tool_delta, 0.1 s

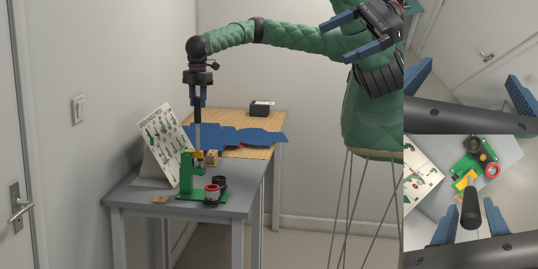R -20 469 2030, 0 100 -1, 76 0 -65, 38. L 274 138 1142, -91 40 -4, -22 -41 89, 110. Base. Camera 842, 0 28 96, 100 1 0

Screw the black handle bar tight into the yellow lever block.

R500501499500500500462 L500500500500500500500 B500500500
